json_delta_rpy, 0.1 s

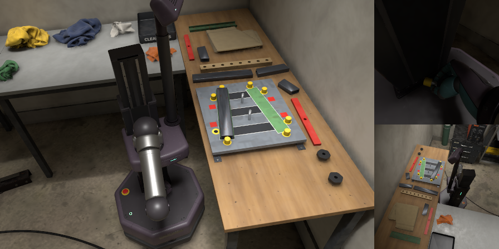R -8 9 274, -40 -30 -86, -59 80 0, 3, tips 15 33 124, 16 58 125, 6 44 72, -10 40 64, -21 39 58. Base. Camera 1044 -88 1804, -69 20 -70, 33 94 -6

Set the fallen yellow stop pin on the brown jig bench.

{"arm": {"position": {"x": 2.7, "y": 1.1, "z": 0.2}, "grip": 0.00, "thumb": {"thumb_x": 0.1, "thumb_y": 1.0, "thumb_z": -0.3}, "middle": {"middle_x": 0.0, "middle_y": 0.0, "middle_z": -1.3}, "ring": {"ring_x": 0.0, "ring_y": 0.0, "ring_z": -1.0}, "little": {"little_x": 0.5, "little_y": 0.0, "little_z": -1.2}}}
